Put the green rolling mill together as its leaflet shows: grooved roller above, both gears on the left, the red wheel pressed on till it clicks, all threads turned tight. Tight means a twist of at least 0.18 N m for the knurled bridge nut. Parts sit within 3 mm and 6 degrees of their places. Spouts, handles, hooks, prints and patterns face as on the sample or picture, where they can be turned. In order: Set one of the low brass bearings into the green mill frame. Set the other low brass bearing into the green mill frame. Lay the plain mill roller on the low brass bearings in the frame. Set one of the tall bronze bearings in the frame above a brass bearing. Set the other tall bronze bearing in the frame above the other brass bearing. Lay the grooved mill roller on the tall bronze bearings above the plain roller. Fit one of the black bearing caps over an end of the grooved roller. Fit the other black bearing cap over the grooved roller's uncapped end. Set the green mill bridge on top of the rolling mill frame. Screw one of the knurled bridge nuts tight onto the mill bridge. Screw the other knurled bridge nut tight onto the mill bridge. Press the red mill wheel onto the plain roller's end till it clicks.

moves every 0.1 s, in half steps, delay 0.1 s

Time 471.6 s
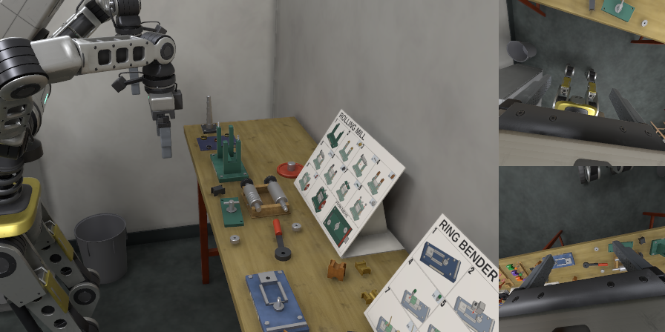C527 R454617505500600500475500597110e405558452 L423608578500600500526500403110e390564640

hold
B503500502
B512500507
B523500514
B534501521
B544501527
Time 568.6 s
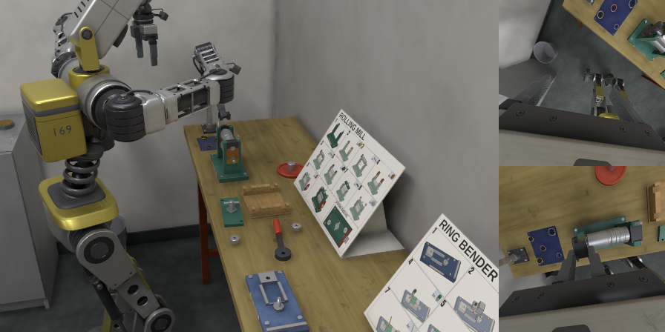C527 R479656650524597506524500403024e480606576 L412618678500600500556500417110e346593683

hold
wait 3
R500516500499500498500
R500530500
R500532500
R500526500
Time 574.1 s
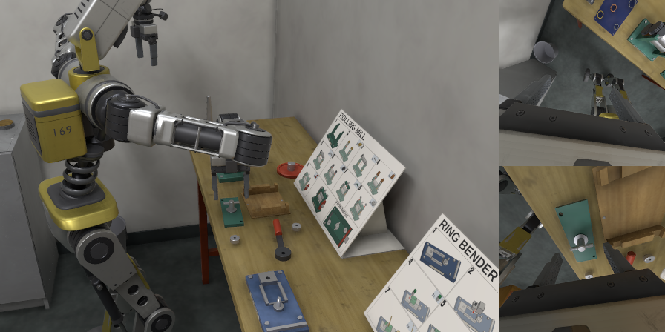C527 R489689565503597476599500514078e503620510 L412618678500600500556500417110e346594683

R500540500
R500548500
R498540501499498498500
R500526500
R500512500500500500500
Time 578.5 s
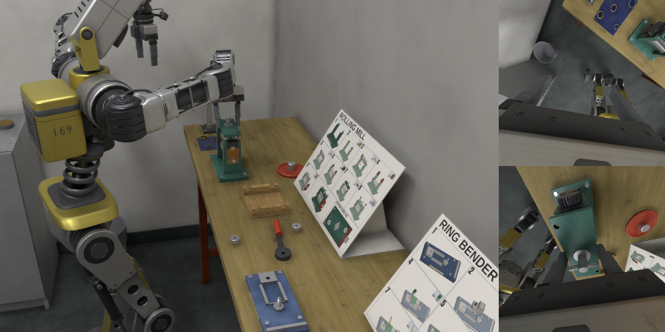C527 R483662635507597475597500524056e479604577 L412618678500600500556500417110e346593683

R500516500
R500516500
R500508500
hold
hold
R500502500500500500512
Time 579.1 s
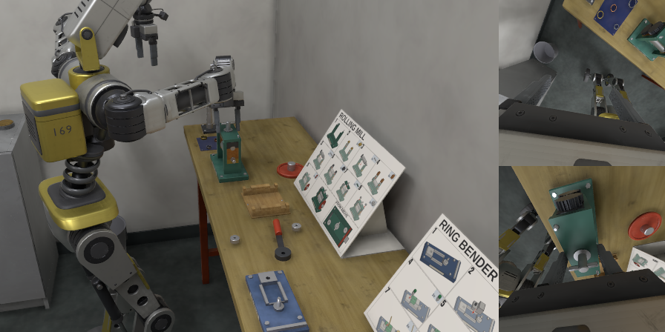C527 R483666636506597475597500524056e479606577 L412618678500600500556500417110e346593683

hold
hold
hold
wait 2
R500476500500500500480
R499452496
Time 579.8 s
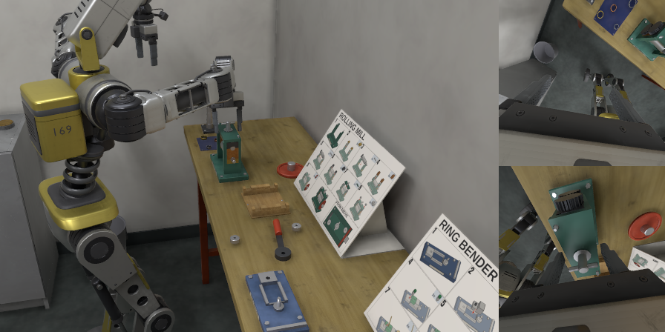C527 R483666635506597475597500524068e479605577 L412618678500600500556500417110e346593683

R502438479502498499500
R503438455502494501500
R507464427501490504500
R509500405502484506500
R509524397504480507500
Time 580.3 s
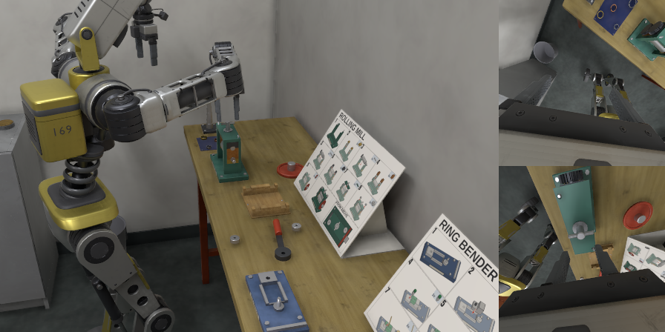C527 R484653623507597477595500530048e492598561 L411618678500600500556500417110e346593683

R509532397505478509500
R509536397505476509500
R509538399504474507500
R507540400504472507500
R508538402504470507500
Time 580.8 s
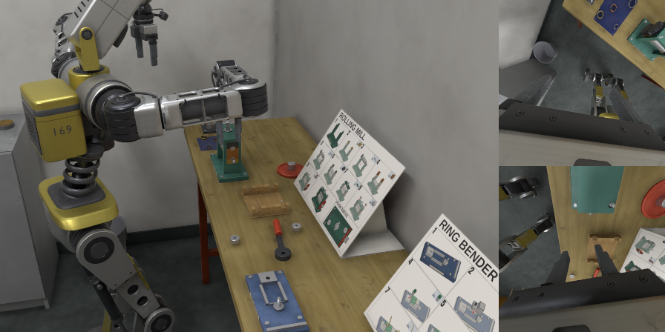C527 R487662595505599484586504551048e504603532 L412618678500600500556500417110e346593683

R510538401506470507500
R509538399506472507500
R507536400506472507500
R508536402506472507500
R510538401506472505500
